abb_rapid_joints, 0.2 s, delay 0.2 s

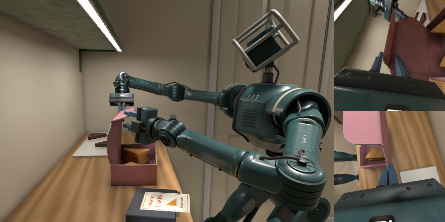R joints 95 25 -77 42 -65 92 -70, 623 -157 1034, 0 57 -82, 100 2 1, 2. L joints 65 51 -64 104 -80 7 -116, 584 87 1078, 62 -78 4, 6 -1 -100, 34. Torso joints 332. Base. Camera 551 817 1224, -13 -98 -16, -99 13 2
T_ROB_R: MoveAbsJ [95.3,24.8,-77.4,41.9,-64.5,91.9,-69.8], vmax, fine, tool0;
T_ROB_R: g_MoveTo 2.4;
T_ROB_L: MoveAbsJ [64.7,51.1,-64.0,104.2,-79.8,7.4,-116.3], vmax, fine, tool0;
T_ROB_L: g_MoveTo 33.8;
Set_torso [331.6];
Set_base [0.0,0.0,0.0];

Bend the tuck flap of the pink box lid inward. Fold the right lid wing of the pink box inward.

T_ROB_R: MoveAbsJ [95.3,24.6,-77.3,41.4,-64.3,92.2,-69.9], vmax, fine, tool0;
T_ROB_R: g_MoveTo 0.0;
T_ROB_L: MoveAbsJ [78.8,52.6,-73.0,103.7,-86.8,17.7,-86.6], vmax, fine, tool0;
T_ROB_L: g_MoveTo 34.4;
Set_base [-0.1,0.1,0.0];
